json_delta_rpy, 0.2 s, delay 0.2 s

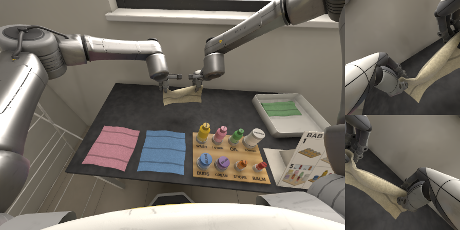R 675 -176 213, 0 0 -100, 100 3 0, 2, tips 18 45 133, 25 61 135, 6 63 134, -11 58 131. L 680 -3 213, -1 0 -100, -100 7 1, 1, tips 18 -45 133, 26 -62 136, 6 -63 135, -11 -56 132. Base. Head -4 52. Camera 132 -3 692, 61 -4 -79, -7 -100 0

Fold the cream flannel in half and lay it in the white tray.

{"right": {"grip": 0.00}, "left": {"grip": 0.00}, "base": {"forward": -2.7, "left": -55.7, "turn_left": -1.0}}
